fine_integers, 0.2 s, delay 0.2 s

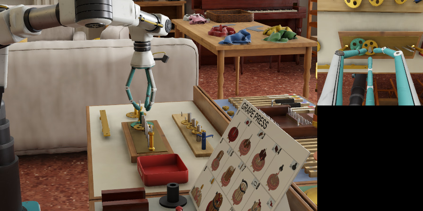R 530 -201 122, 0 -1 -100, -61 -80 0, 25, tips 0 -19 199, 17 9 200, -16 10 199. Camera 84 -1965 616, 26 93 -26, 96 -28 -2
52958,-20100,12244,29721,-10031,69,2520,0,-1903,19940,1655,926,19974,-1640,962,19935

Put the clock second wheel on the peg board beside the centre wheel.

52674,-20135,11629,29704,-10015,-8,2531,0,-1822,19942,1716,917,19968,-1643,975,19930
